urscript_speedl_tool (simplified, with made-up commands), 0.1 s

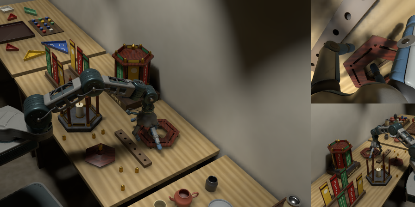R 44 1233 1357, 0 100 -1, 81 1 58, 66, tips 0 -42 157, 124 0 138, 0 43 157, -124 0 138. Base. Camera 1269, 5 60 80, 100 -8 0

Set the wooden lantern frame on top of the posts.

speedl(in_tool([-0.002, 0.002, 0.009, 0.00, 0.00, 0.00]), a=5)
rq_move(164)
set_thumb([0.000, 0.019, 0.000])
set_index([0.000, 0.000, 0.000])
set_middle([0.000, -0.019, 0.000])
set_ring([0.000, 0.000, 0.000])
set_base([0.000, 0.000, 0.00])
